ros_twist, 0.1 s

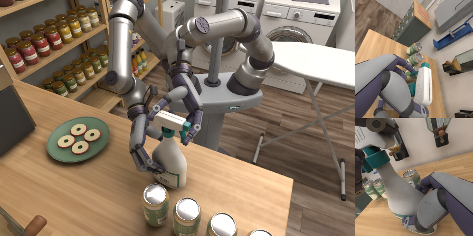R 589 -286 88, 48 68 -55, 82 -57 0, 50, tips 17 16 137, 25 83 138, 6 83 137, -15 82 134. L 594 -272 224, 70 -63 -32, -47 -75 46, 52, tips 17 0 136, 27 -101 138, 5 -36 98, -11 -30 88. Camera 1000 -299 653, -72 8 -69, 10 99 1

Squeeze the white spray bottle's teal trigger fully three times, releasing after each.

right_twist: {linear: {x: 0.000, y: 0.000, z: 0.000}, angular: {x: 0.00, y: 0.00, z: 0.00}}
right_gripper: {position: 0.036}
right_thumb: {thumb_x: 0.000, thumb_y: 0.000, thumb_z: 0.000}
right_index: {index_x: 0.000, index_y: 0.000, index_z: 0.000}
right_middle: {middle_x: 0.000, middle_y: 0.000, middle_z: 0.000}
right_ring: {ring_x: 0.000, ring_y: 0.000, ring_z: 0.000}
left_twist: {linear: {x: 0.000, y: 0.000, z: 0.000}, angular: {x: 0.00, y: 0.00, z: 0.00}}
left_gripper: {position: 0.002}
left_thumb: {thumb_x: 0.019, thumb_y: -0.142, thumb_z: -0.029}
left_index: {index_x: -0.010, index_y: 0.145, index_z: -0.029}
left_middle: {middle_x: 0.000, middle_y: 0.000, middle_z: -0.012}
left_ring: {ring_x: 0.000, ring_y: 0.010, ring_z: -0.011}
